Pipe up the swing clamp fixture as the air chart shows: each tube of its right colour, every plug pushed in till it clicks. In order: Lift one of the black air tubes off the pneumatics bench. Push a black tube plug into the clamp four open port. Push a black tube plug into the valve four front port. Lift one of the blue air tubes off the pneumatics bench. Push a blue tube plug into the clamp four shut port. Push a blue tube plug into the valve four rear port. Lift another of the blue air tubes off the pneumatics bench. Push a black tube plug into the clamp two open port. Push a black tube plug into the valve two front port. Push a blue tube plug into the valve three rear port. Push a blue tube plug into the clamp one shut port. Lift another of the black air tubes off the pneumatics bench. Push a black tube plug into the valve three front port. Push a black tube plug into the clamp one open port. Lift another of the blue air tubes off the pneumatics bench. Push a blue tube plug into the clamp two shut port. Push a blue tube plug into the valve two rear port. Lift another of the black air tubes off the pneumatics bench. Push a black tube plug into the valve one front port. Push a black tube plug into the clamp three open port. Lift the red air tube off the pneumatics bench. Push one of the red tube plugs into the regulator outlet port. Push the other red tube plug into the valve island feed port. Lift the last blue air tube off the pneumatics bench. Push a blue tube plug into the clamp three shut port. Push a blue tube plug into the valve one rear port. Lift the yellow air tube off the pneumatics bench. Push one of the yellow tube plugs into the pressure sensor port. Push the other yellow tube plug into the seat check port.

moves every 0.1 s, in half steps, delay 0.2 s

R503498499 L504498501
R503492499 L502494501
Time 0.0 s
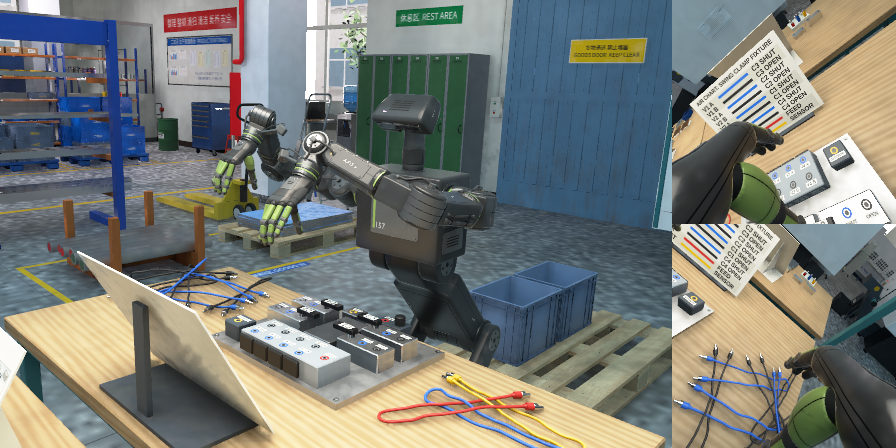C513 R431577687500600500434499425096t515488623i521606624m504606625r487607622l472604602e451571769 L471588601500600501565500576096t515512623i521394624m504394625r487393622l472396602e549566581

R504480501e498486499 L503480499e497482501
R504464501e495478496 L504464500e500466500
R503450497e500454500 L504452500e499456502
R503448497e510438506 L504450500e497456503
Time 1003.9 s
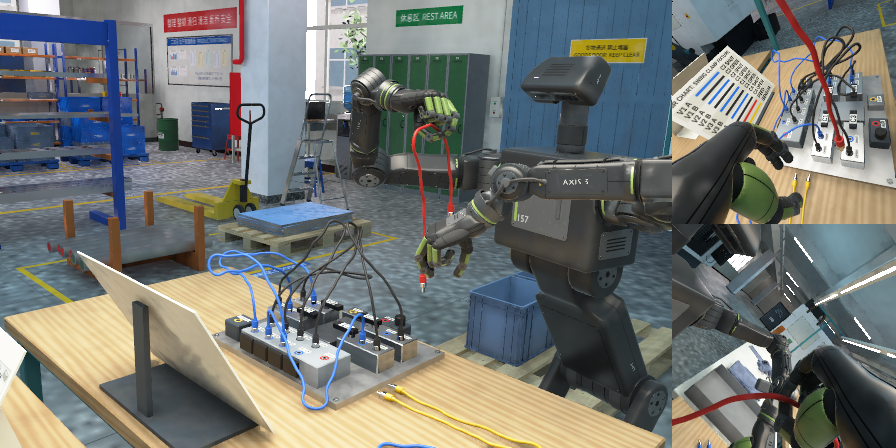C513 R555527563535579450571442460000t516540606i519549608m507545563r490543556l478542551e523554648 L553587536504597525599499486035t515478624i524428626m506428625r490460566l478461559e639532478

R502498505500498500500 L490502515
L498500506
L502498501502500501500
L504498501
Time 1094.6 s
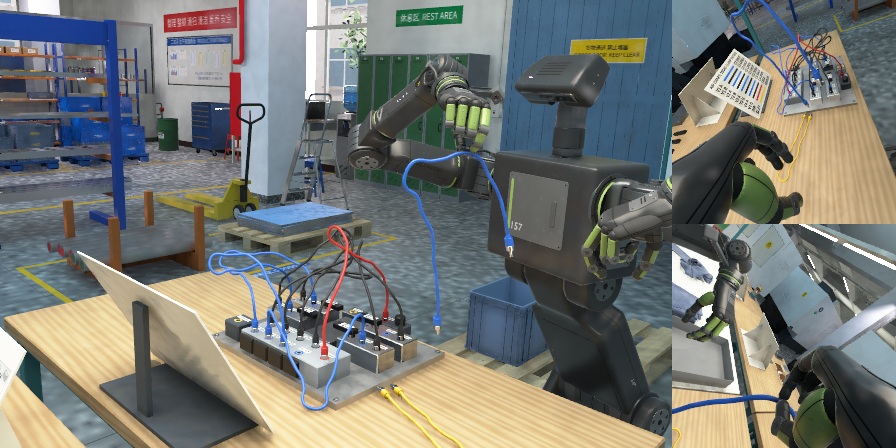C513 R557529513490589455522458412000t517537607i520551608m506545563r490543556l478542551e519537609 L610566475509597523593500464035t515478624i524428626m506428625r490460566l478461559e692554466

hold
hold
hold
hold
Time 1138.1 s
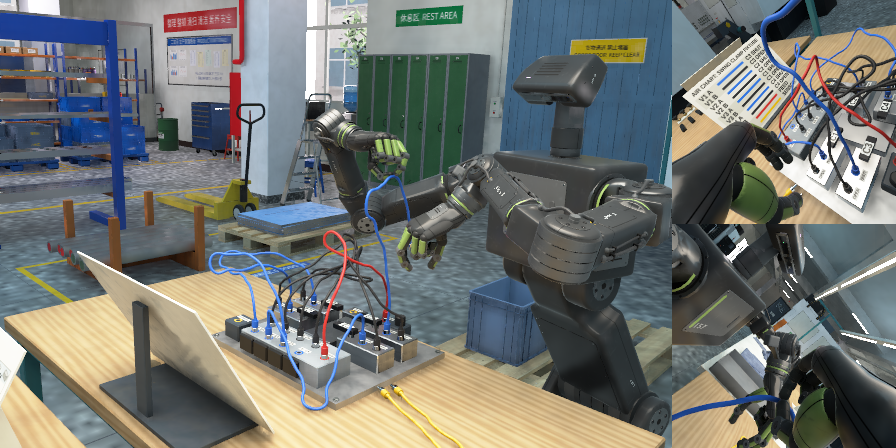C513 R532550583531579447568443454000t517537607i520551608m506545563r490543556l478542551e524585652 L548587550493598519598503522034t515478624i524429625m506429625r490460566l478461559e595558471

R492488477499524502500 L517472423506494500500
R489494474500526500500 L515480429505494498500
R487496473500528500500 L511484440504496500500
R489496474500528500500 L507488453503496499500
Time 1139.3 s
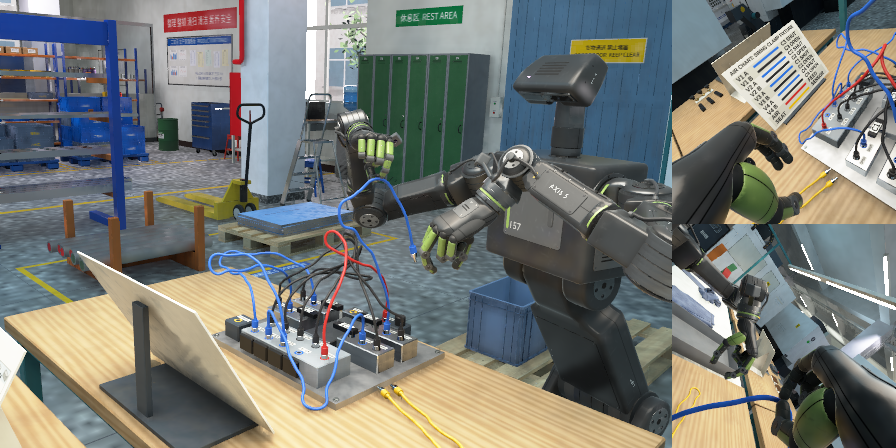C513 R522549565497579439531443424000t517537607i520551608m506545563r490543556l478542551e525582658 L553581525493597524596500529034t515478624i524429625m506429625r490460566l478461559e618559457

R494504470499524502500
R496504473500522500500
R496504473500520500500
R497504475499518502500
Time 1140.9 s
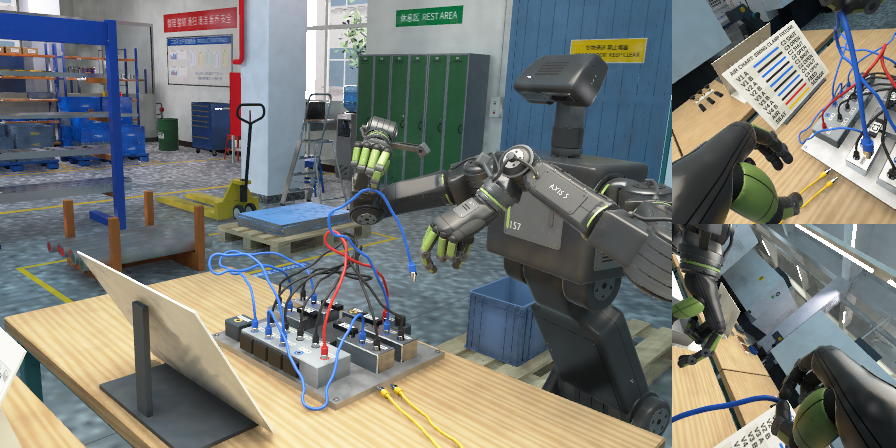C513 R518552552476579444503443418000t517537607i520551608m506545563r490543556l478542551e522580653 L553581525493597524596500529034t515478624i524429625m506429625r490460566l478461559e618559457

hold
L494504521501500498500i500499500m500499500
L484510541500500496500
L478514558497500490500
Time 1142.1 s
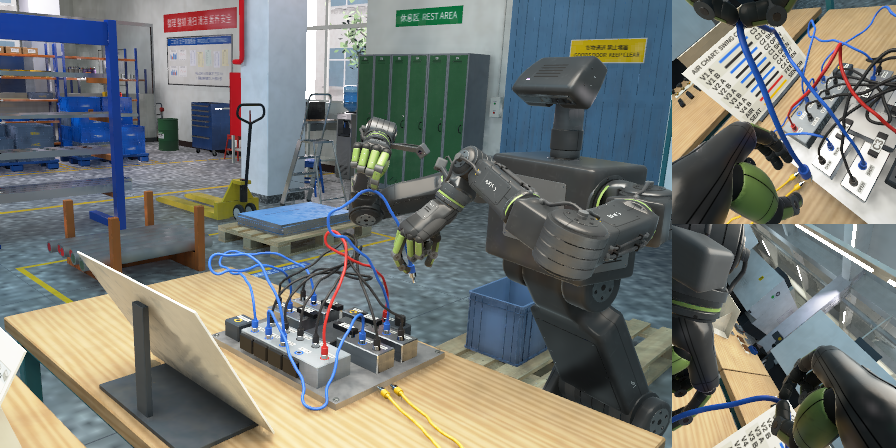C513 R517552552476579444503442418000t517537607i520551608m506545563r490543556l478542551e522580653 L543588550506597522595488530035t515478624i524428625m506428625r490460566l478461559e588558477

L511502504t500499500i500501500m501500500
L514498503t501494499i500503499m500503499r500500499
L514498503t501489498i499505499m500505499r500500497l501500498
L512496502t501485496i499507499m499508498
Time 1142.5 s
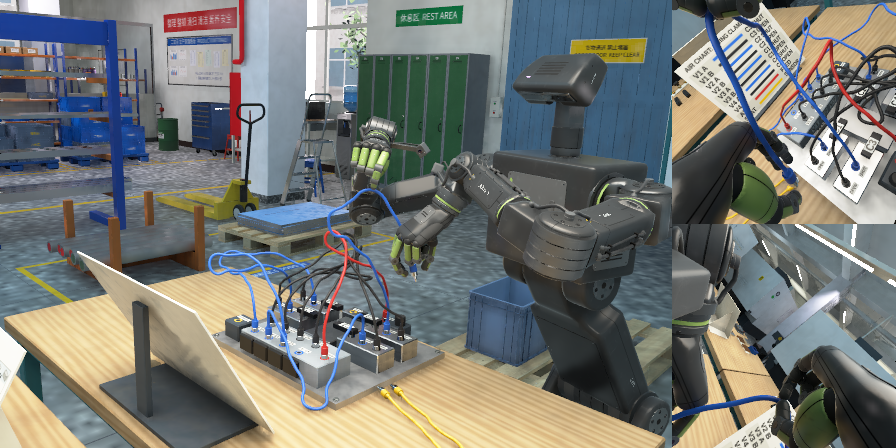C513 R517552552476579444503443418000t517537607i520551608m506545563r490543556l478542551e522580653 L544591552505597522595488530032t515476624i524429625m507429625r490460566l478461559e588559478

L508498501t500502501i500499501m500499501r500500501l500500501
Lt499511503
L504498500t499512503i501496501
R504498500 Lr500500501
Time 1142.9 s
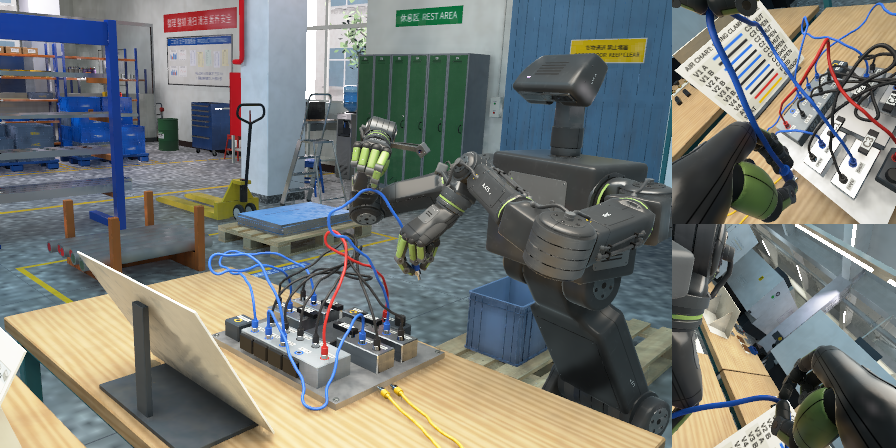C513 R517552552476579444503443418000t517537607i520551608m506545563r490543556l478542551e522580653 L545591553505597522595488530020t516468623i523433625m506433624r490460565l479461558e588559478

hold
L503498499
hold
L503498497
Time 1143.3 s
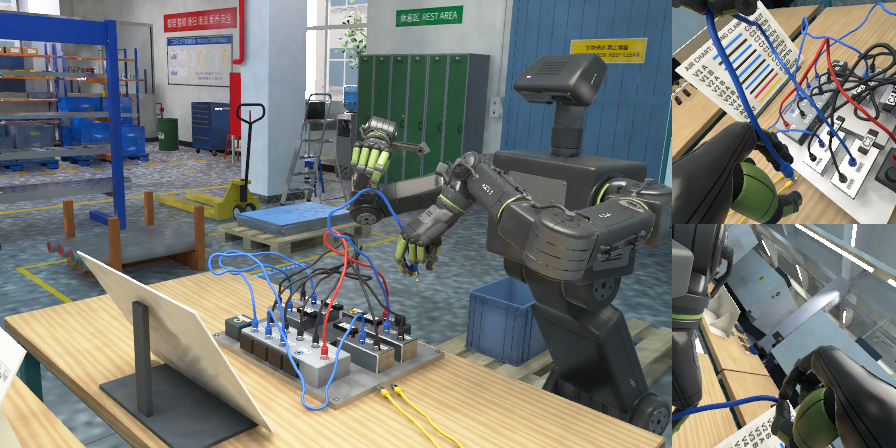C513 R518552552476579444503443418000t517537607i520551608m506545563r490543556l478542551e522580653 L545591553505597522595488530031t515476625i524431625m506430625r490460566l478461560e588559478

hold
L503498497
hold
hold
hold
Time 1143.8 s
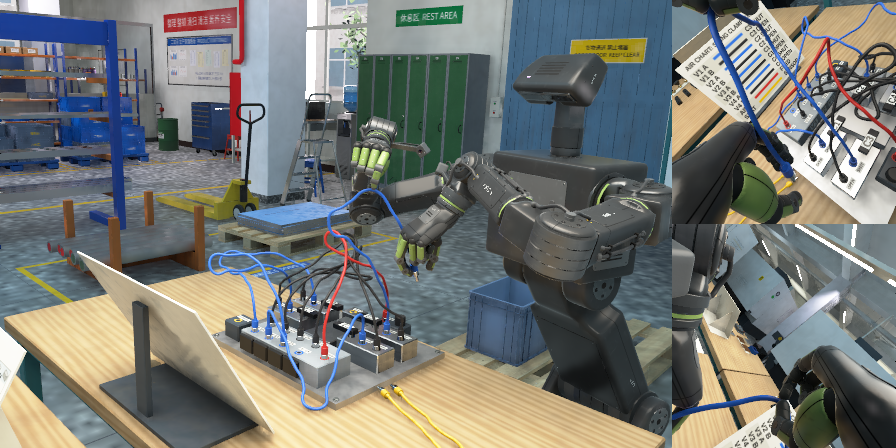C513 R518552552476579444503443418000t517537607i520551608m506545563r490543556l478542551e522580653 L545591553505597522595488530031t515476625i524431625m506430625r490460566l478461560e588559478

L501498498t500493500i500505500m500505500
L500498496
L498498495t500494500i500505500m500505500
L497498497t500495500i500505500m500505500
Lt500495500i500505500m500505500
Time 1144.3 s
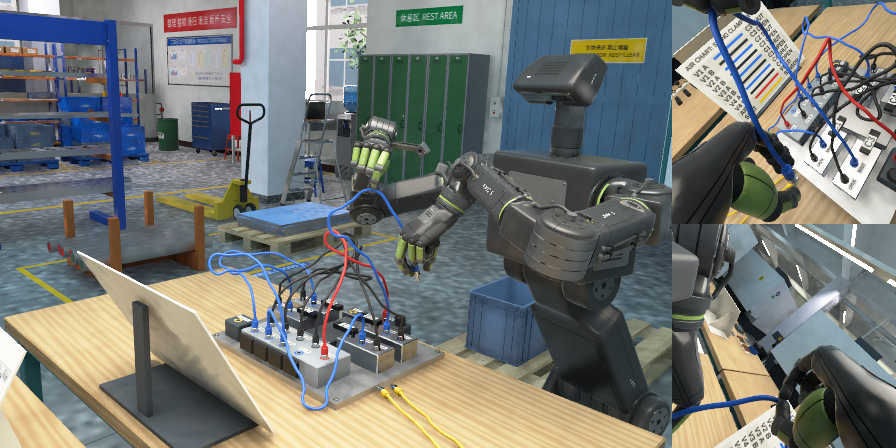C513 R518552552476579444503443418000t517537607i520551608m506545563r490543556l478542551e522580653 L545591552505597522595488530020t515470625i524435625m506435625r490460566l478461560e588559477

L498498499t500495500i500505500m500505500
Lt500495500i500505500m500505500
L499498497t500497499i500502500m500501500
Lt501491496i499504498m500502498r500500498l501500499
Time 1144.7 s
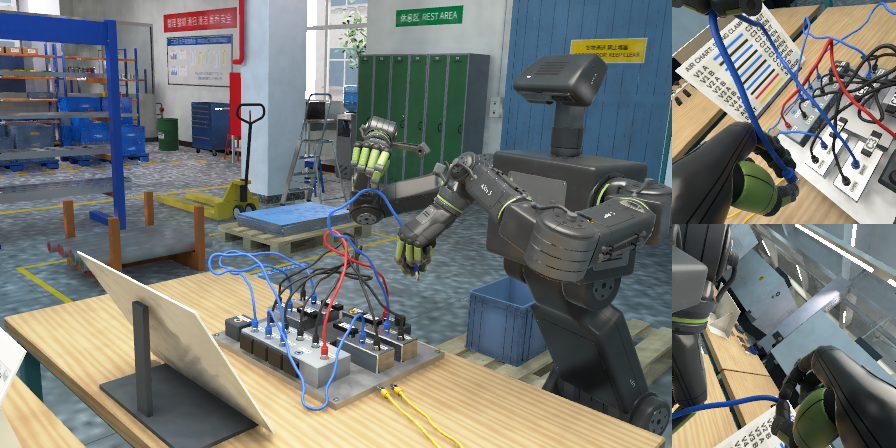C513 R518552552476579444503443418000t517537607i520551608m506545563r490543556l478542551e522580653 L544591552505597522595488530010t515466625i524440626m506441625r490460566l478461560e588559477

Lt502485494i498507497m500504497r500500497l501500497
Lt503484494i498509496m500505497r500500497
Li498510496r500500497l501500497
Lt503491497i499508497m500502499r500500497
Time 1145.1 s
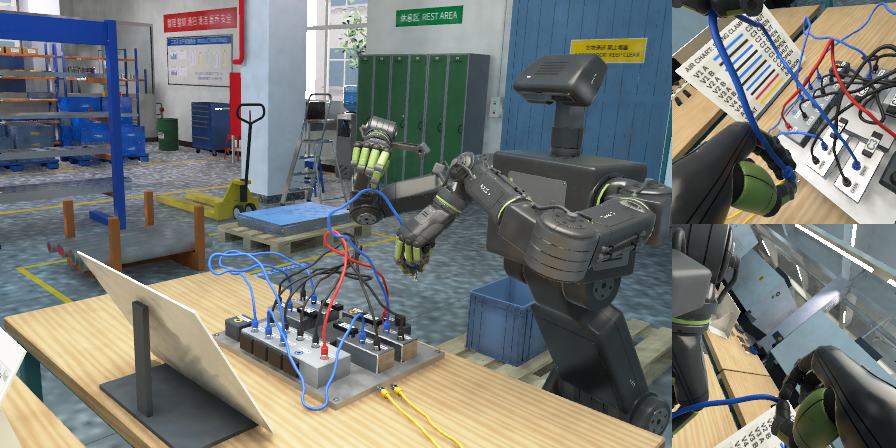C513 R518552552476579444503443418000t517537607i520551608m506545563r490543556l478542551e522580653 L543591552505597522595488530006t514463623i524440625m506443624r490460563l479461557e588559477

Lr500500497l500500498
Lr500500497l500500498
Li498507498l500500498
Lr500499497l500499498
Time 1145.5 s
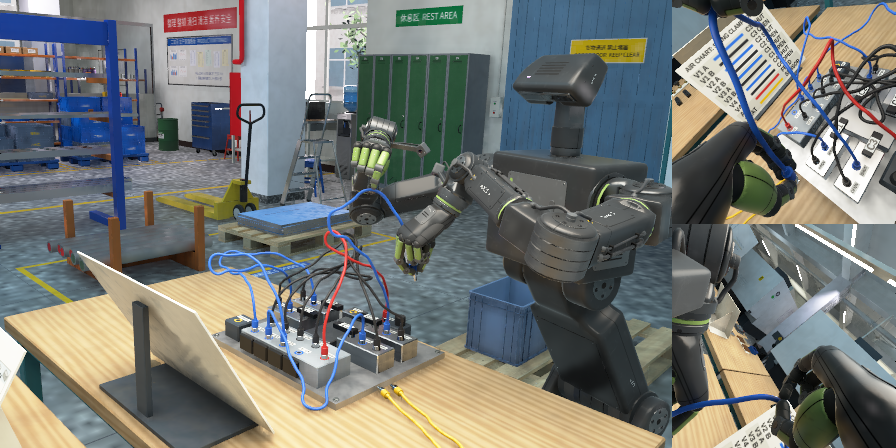C513 R518552552476579444503443418000t517537607i520551608m506545563r490543556l478542551e522580653 L543591552505597522595488530007t514463623i525440625m506443624r490460560l479460554e588559477

Rt500501500i499501500m500500502r500499502l500499501
Rt499489505i497518505m500499506r500499504l501498505
Rt497476507i496530506m500497509r500496507l501499506 Li498508497r499499499l500499499
Rt497477505i497527504m500499508r500498507l501498507
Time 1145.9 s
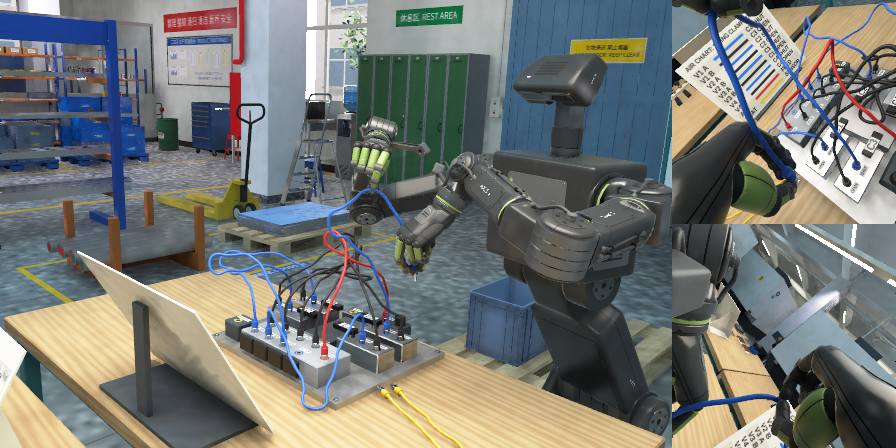C513 R518552552476579444503443418000t517535609i518556610m507544565r490542558l478541552e522580653 L543591552505597522595488530007t515463623i524440625m506443624r490459557l479460552e588559477

Rt498485501m500500506r500499505
R503494499t499492503i499509506r500501503 Lt503491498r500498499l500499499
R503478499t501492510i500506511r500500502l500500501
R504458501
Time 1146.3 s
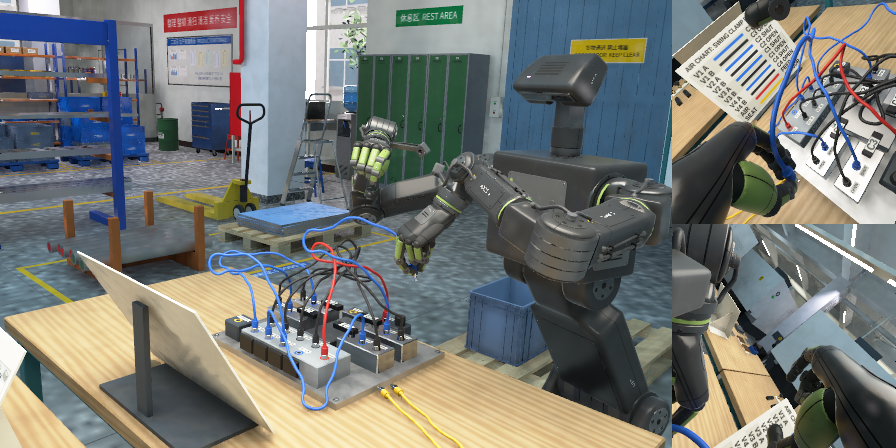C513 R518552552476579444503443418038t514511614i515584616m507543574r490540565l479539559e522580653 L543591552505597522595488530007t515463624i524440625m506443623r490458556l478458551e588559477

R501438515503500499500t502497506i500502504
R493432534505498498500t500500502
R486444559510492495500t500499501
R480458578516488491500i500501500 L500496500500502500500
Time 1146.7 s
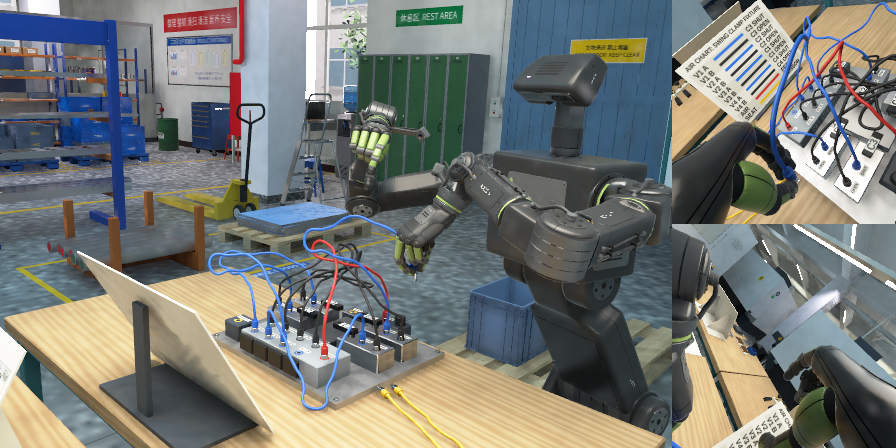C513 R516539557478581446503445417046t515505624i515589625m506543575r490540566l479539560e520572651 L543591552505597522595488530007t515463624i523440625m506443623r490457556l478458551e588559477

R481472587521486491500 L486484492499504502500
R483482588521486491500 L470472482501506503500
R486488585519486490500 L457462473500508504500
R492492576518486492500 L450458470500510504500
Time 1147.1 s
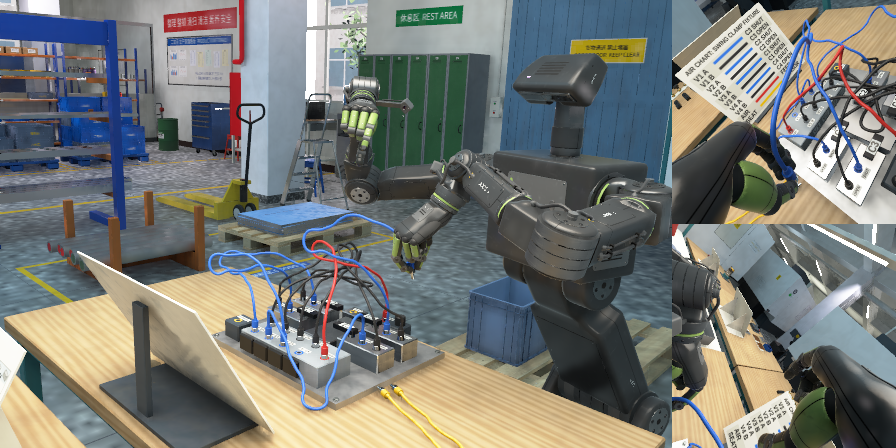C513 R513535574488588454508455411048t515504625i515590625m506543575r490540566l479539560e521565658 L540588550505597522596489527007t515463624i523440625m506443623r490457556l478458551e589558477

R494496564515488495500 L445458470500512506500
R498496551512492496500 L443462471502512507500
R500496528508496497500 L437468475502512507500
L433476480500512506500t502490497
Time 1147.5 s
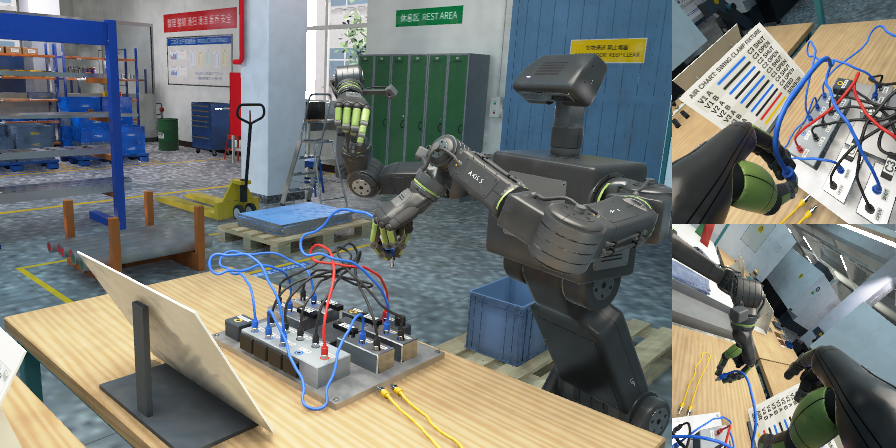C513 R511534589496593463514464408048t515504625i515590625m506543575r490540566l479539560e523562662 L527580544504598522598492519007t515463624i523440625m506443623r490457556l478458551e589555476

L430484486500512506500t502488496i499510497m499502500e485492518
L430492488502510507500t502487495m499503499
L428496491502510507500t502486495i498511497m500504499
R504498500 L428498493502512507500t503486495i497512496m500505498
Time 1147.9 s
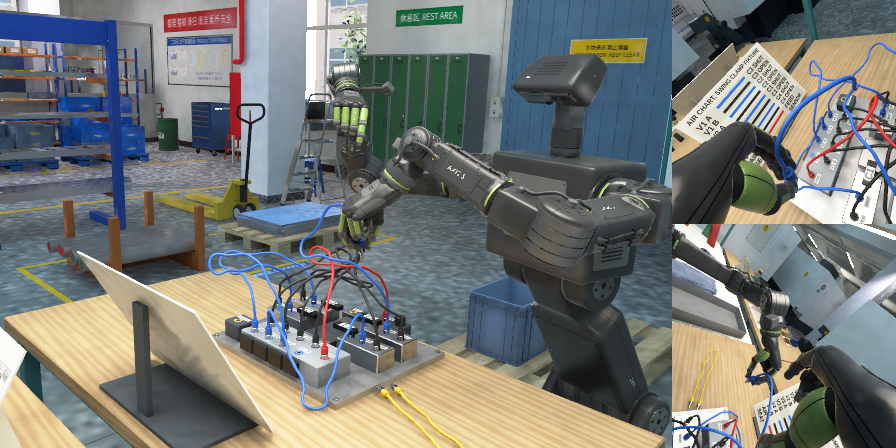C513 R511534590497593464514465407048t515504625i515590625m506543575r490540566l479539560e523562662 L509576541502598522600496509006t515462624i525439626m506444624r490457556l478458551e586554480

L428506493502512507500
L431516497502510507500
L441532503502510507500i498514495m500502499
L452546507502512507500
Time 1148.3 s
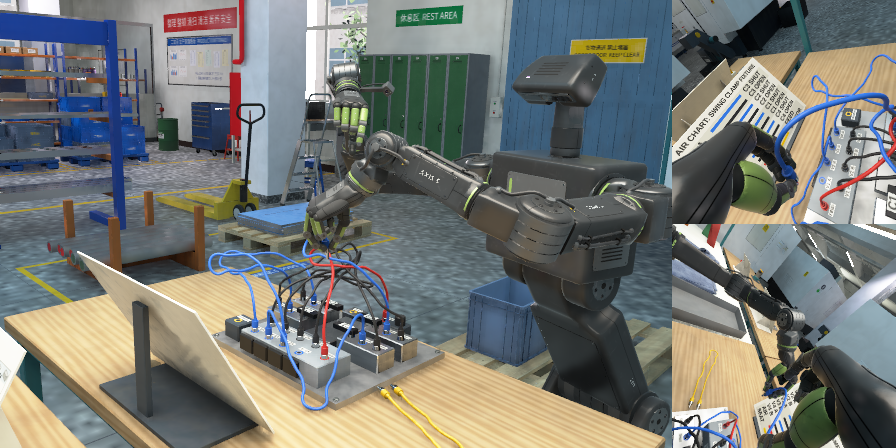C513 R511534590497593464514465407048t515504625i515590625m506543575r490540566l479539560e523562662 L493579540501597523600499499005t515462624i524439626m506446623r490457556l478458551e580555488

L467562513502512507500
L479568515502510507500
L487572516502510505500e497536514
L492572516502512505500t503487496i497512496m500501500e497536514
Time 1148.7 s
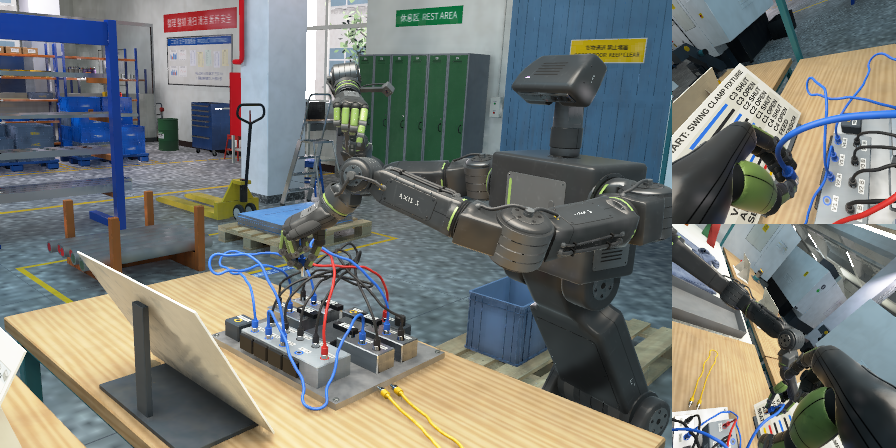C513 R511534590497593464514465407048t515504625i515590625m506543575r490540566l479539560e523562662 L486590542499597524600503492005t515462624i525440626m506446623r490457556l478458551e577563493

L495574513502512505500t502491497i497511496m500499501
L500576511502512505500
L507572509502512505500t503490497
L512572507502510505500
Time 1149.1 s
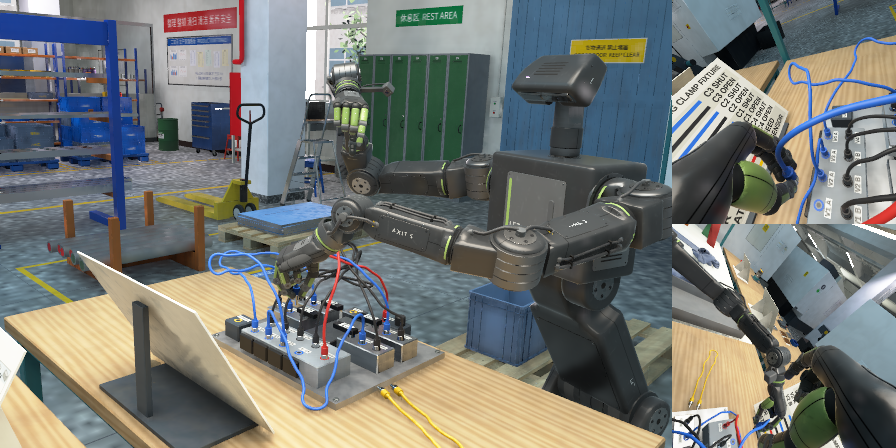C513 R511534590497593464514465407048t515504625i515590625m506543575r490540566l479539560e523562662 L484607546498597526598506483006t514463624i524440626m506444624r490457556l478458551e577572495

L514568503502508505500i498510497
L512562502501506503500
L510548502502504501500
L508534501
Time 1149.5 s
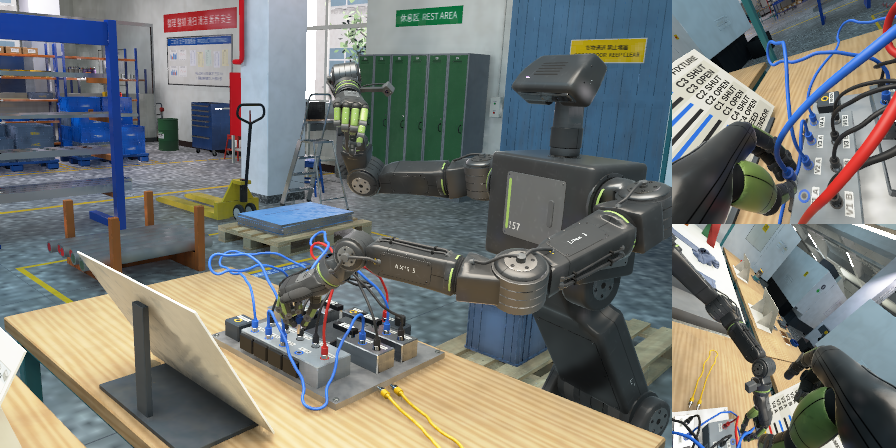C513 R511534590497593464514465407048t515504625i515590625m506543575r490540566l479539560e523562662 L485622547497596527597509476006t514463624i524440626m506444624r490457556l478458551e580581496

L504516500
hold
hold
hold
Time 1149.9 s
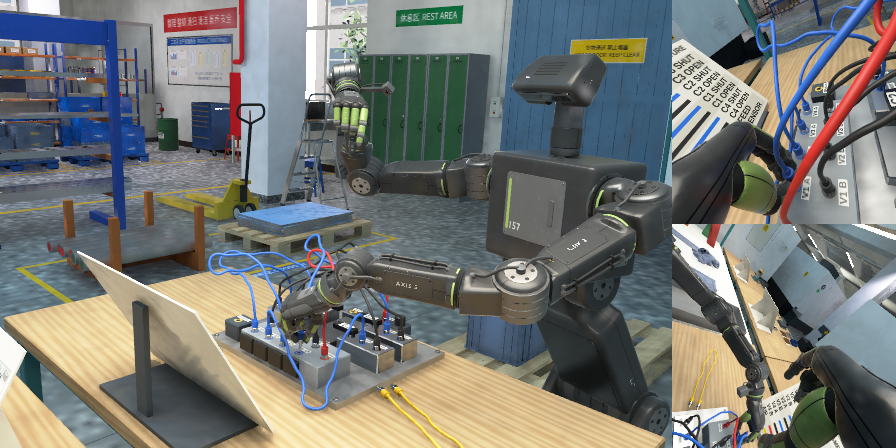C513 R511534590497593464514465407048t515504625i515590625m506543575r490540566l479539560e523562662 L486627547497596528596510475006t514463624i524440626m506444624r490457556l478458551e581584497

L504496500
hold
hold
hold
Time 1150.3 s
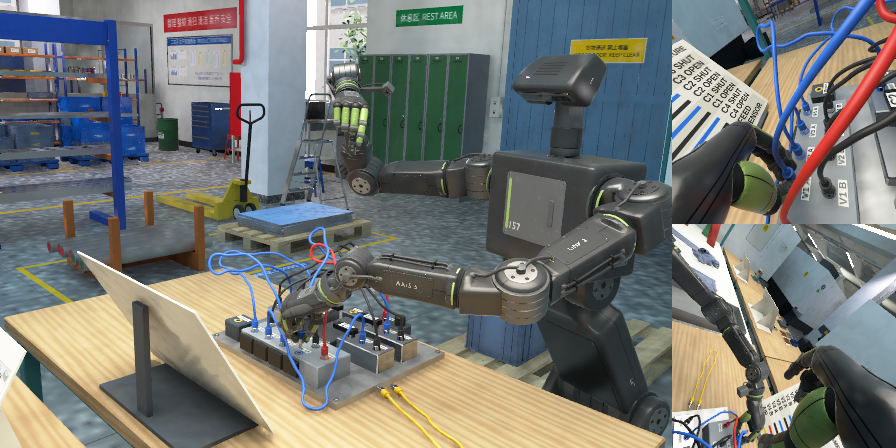C513 R511534590497593464514465407048t515504625i515590625m506543575r490540566l479539560e523562662 L486627547497596528596510476006t514463624i524441626m506444624r490457556l478458551e581584497

hold
Lt505490497i498511496
hold
hold
Li497510496m500502499
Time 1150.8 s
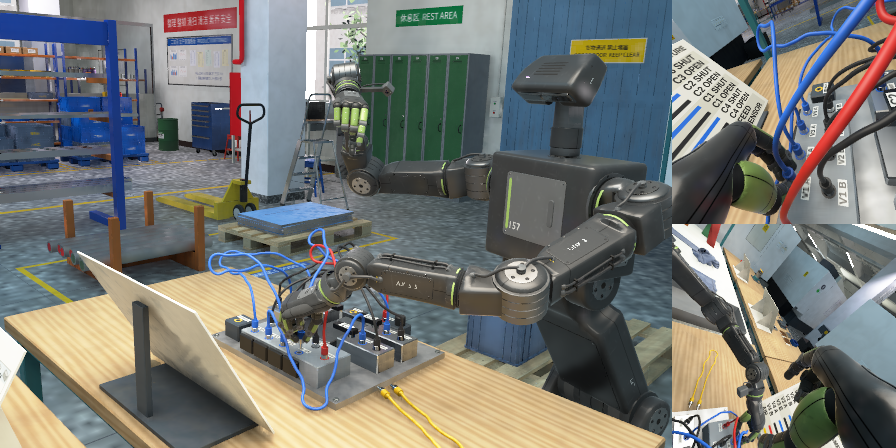C513 R511534590497593464514465407048t515504625i515590625m506543575r490540566l479539560e523562662 L486627547497596528596510476006t514463624i525441626m506444624r490457556l478458551e581584497

hold
hold
Lt504488496i498511496
hold
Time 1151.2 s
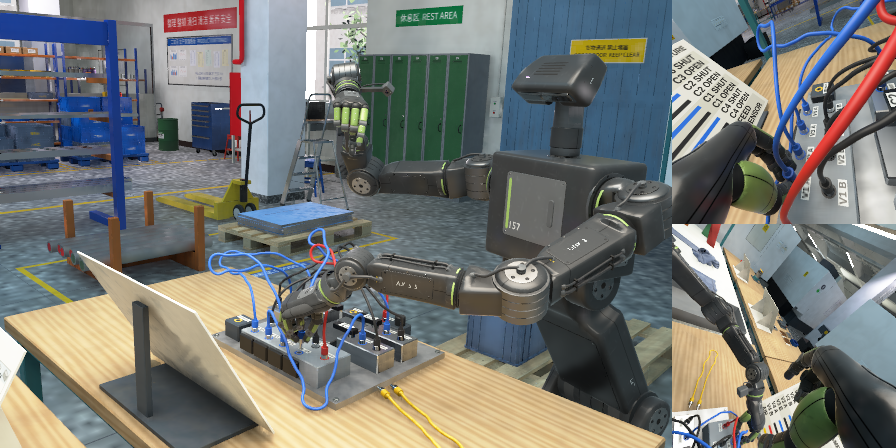C513 R511534590497593464514465407048t515504625i515590625m506543575r490540566l479539560e523562662 L486627547497596528596510476006t515464624i524441625m506445624r490457556l478458551e581584497

hold
hold
hold
hold
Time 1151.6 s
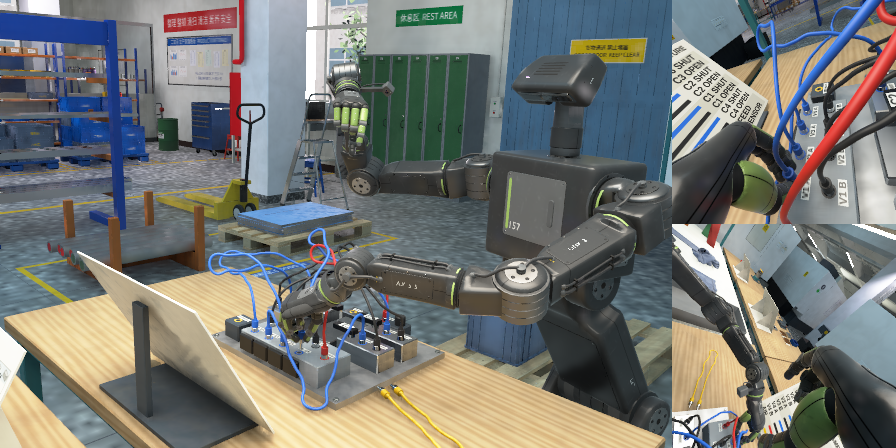C513 R511534590497593464514465407048t515504625i515590625m506543575r490540566l479539560e523562662 L486627547497596528596510476006t515464624i524441625m506445623r490457556l478458551e581584497

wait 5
Lt503487496i498512496
hold
hold
Lm500501499
hold
hold
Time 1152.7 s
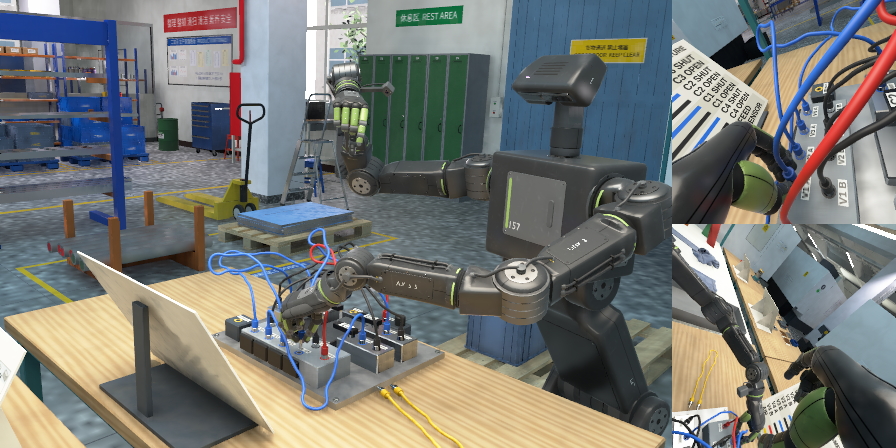C513 R511534590497593464514465407048t515504625i515590625m506543575r490540566l479539560e523562662 L486627547497596528596510476005t515463624i525441626m506446623r490457556l478458551e581584497

hold
Lt503486495i497513495
hold
L501498496501500498500
L497502492501500492500t504486495m500501500
L493506491502500488500
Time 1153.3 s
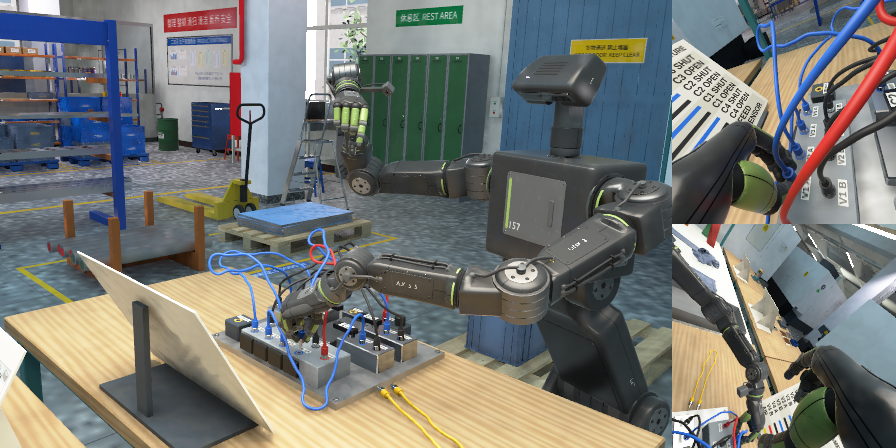C513 R511534590497593464514465407048t515504625i515590625m506543575r490540566l479539560e523562662 L486627547498596528596510476005t515463624i524441626m506446623r490457556l478458551e581584497

L497506497
L501504498
L504504500
L504504500
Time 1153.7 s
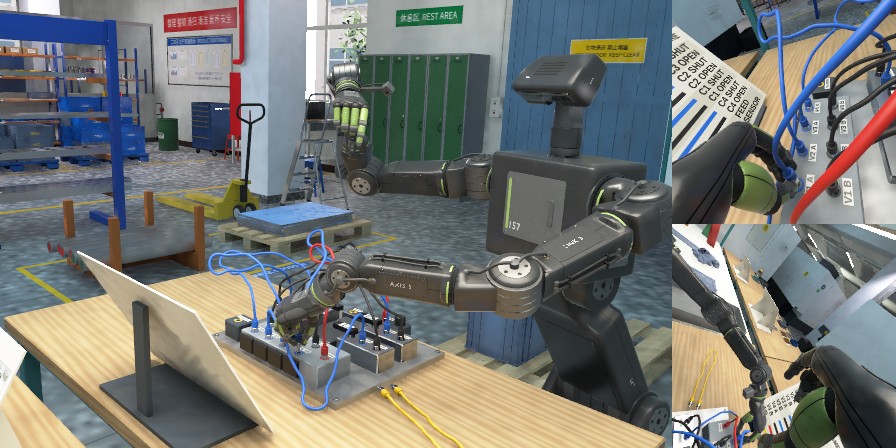C513 R511534590497593464514465407048t515504625i515590625m506543575r490540566l479539560e523562662 L485629546503596529597504475005t515463624i524441626m506446623r490457556l478458551e579583500

L504504500
L503504499
hold
L503502499t504485494
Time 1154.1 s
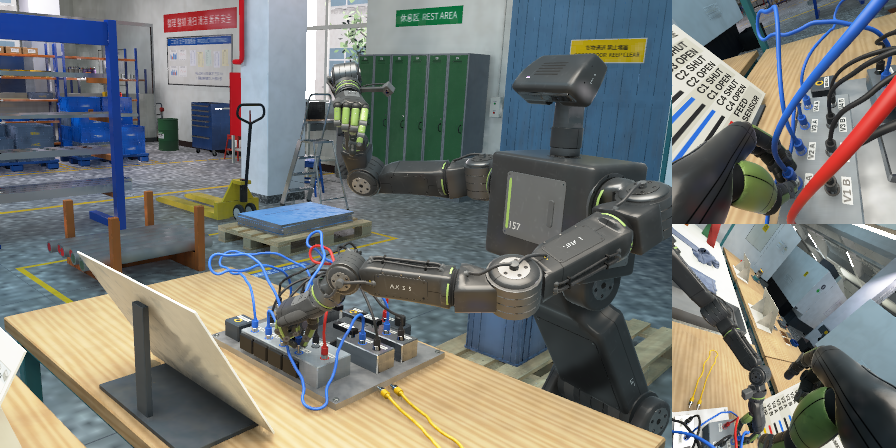C513 R511534590497593464514465407048t515504625i515590625m506543575r490540566l479539560e523562662 L485630546503596529597504475005t515463624i524441626m506446623r490457556l478458551e579583500

hold
hold
L504502500
L504504500
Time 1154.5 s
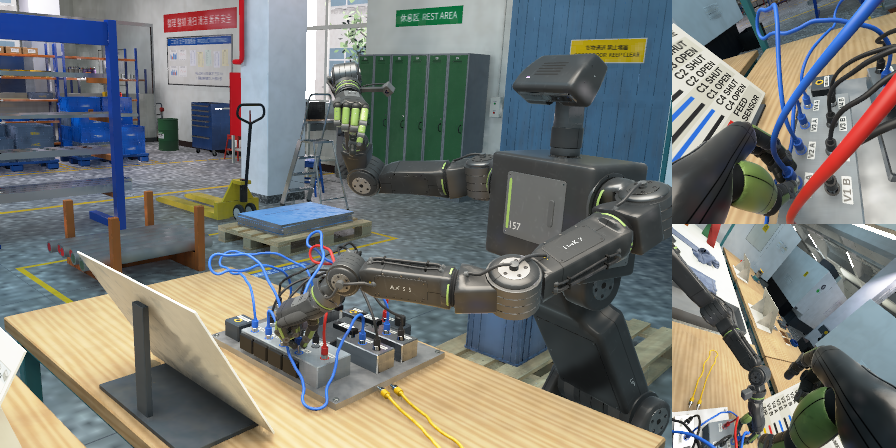C513 R511534590497593464514465407048t515504625i515590625m506543575r490540566l479539560e523562662 L485630546503596529597504476005t515463624i524441626m506446623r490457556l478458551e579584501

L505506498
L505508498
L505510498
L505510498
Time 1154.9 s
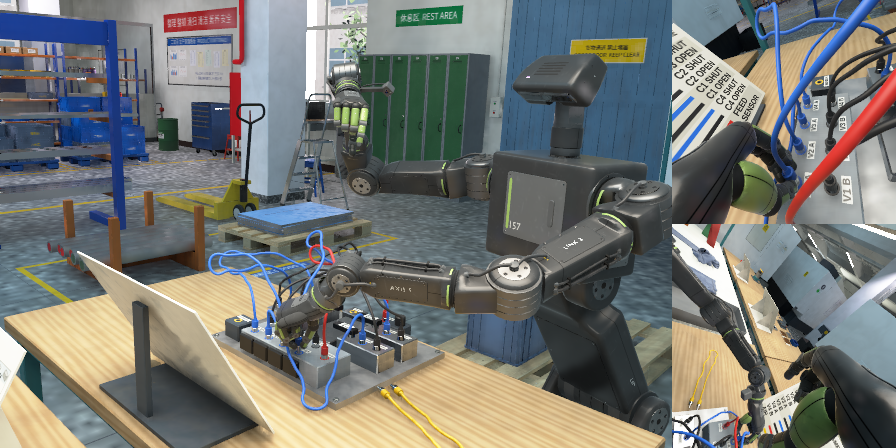C513 R511534590497593464514465407048t515504625i515590625m506543575r490540566l479539560e523562662 L485631546503596529597505476004t515463624i524441626m506446623r490457556l478458551e579584500

hold
Lt504486495i497514494
hold
hold
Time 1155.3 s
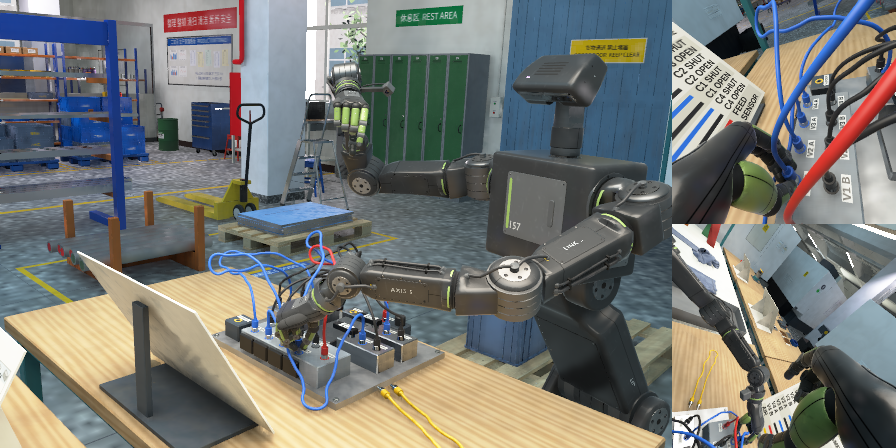C513 R511534590497593464514465407048t515504625i515590625m506543575r490540566l479539560e523562662 L485631546503596529597505476004t515463624i525441626m506446623r490457556l478458551e579584501

L504502500
L504500500
L503496499
Lt503489497i497511496m501500500
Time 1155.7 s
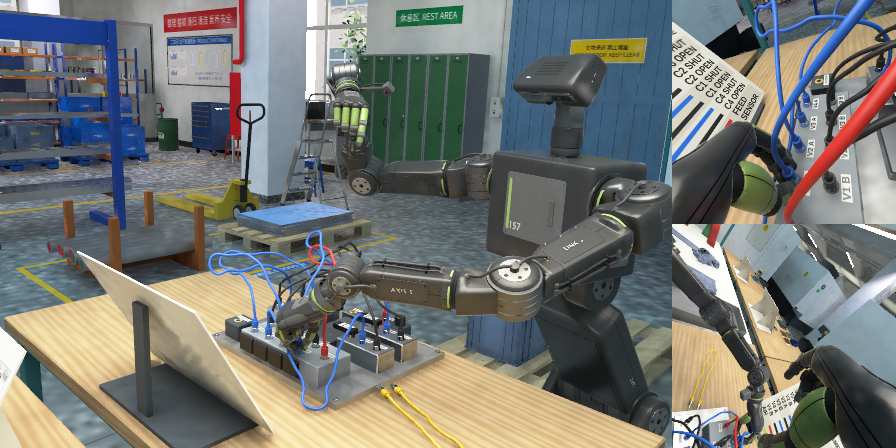C513 R511534590497593464514465407048t515504625i515590625m506543575r490540566l479539560e523562662 L485631546503596529597504476004t515463624i525441625m506446623r490457556l478458551e579584501

Lt501496499i499504499m501500500
L504496500t500501500i500499500m500499500
L504496500t500503500i500497500m500497500
Lt500504500i500496500m500495500
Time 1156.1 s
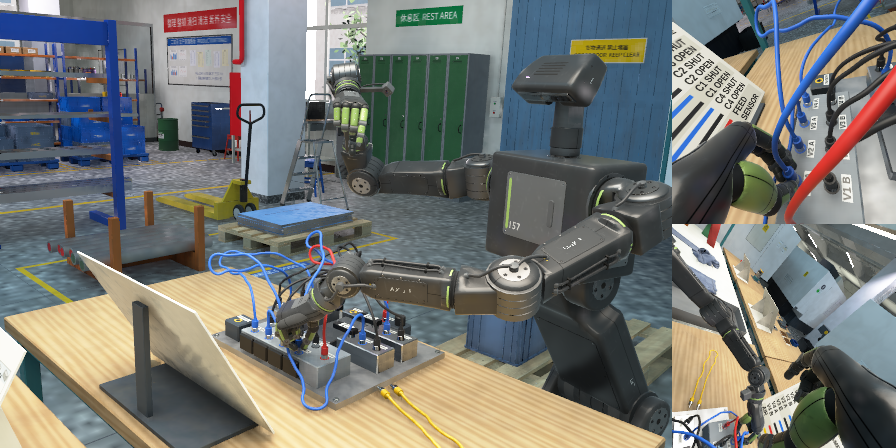C513 R511534590497593464514465407048t515504625i515590625m506543575r490540566l479539560e523562662 L485631546503596529597504476007t515464624i525440626m506445623r490457556l478458551e579584500

hold
Lt500503500i500499500m500496501r500501502l500501501
Li499500500m500496501r500503503l500501502
L504496500498500499500t500502500m500496501r500503505l501502505
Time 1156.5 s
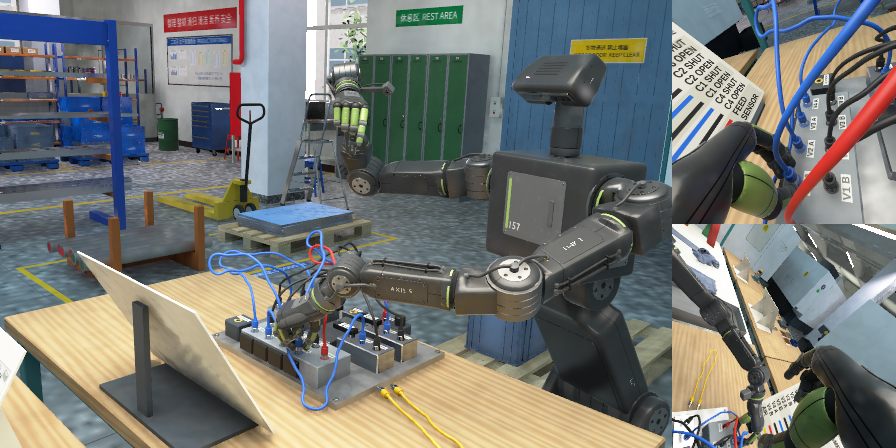C513 R511534590497593464514465407048t515504625i515590625m506543575r490540566l479539560e523562662 L485631546503596529597504476015t515468624i525436626m506440623r490457556l478458551e579584500

L504490501493498502500m500497501r500501506l501501503
L505482504487498506500l501502504e497482492
L507480505484500507500r500500502l501502503e497478490
L506480507484500507500r500500502
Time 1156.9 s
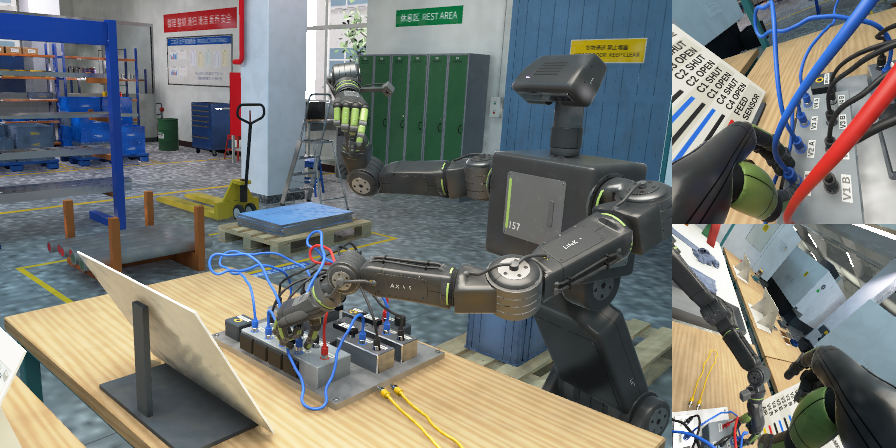C513 R511534590497593464514465407048t515504625i515590625m506543575r490540566l479539560e523562662 L485630546501597524597504476018t515470624i524436626m506436625r490460563l479460556e579582499

L504480506484498507500r500500502l500500502
L505482504487498506500r500500502
L506488502492500505500
Lr500500501l500500501
